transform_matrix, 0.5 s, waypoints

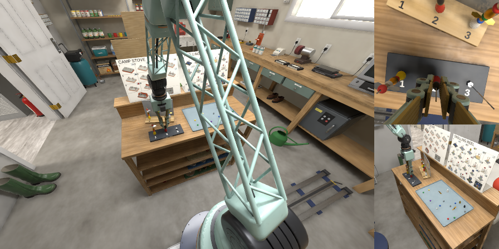R 725 112 939, 0 0 -100, 0 -100 0, 14. Camera 57 182 1582, 67 -25 -70, -34 -94 0
matrix: 1.000 0.002 -0.005 0.725 0.002 -1.000 -0.001 0.112 -0.005 0.001 -1.000 0.939; gripper: 0.014

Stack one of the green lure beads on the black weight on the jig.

matrix: 1.000 0.002 0.001 0.725 0.002 -1.000 -0.004 0.112 0.001 0.004 -1.000 0.933; gripper: 0.028
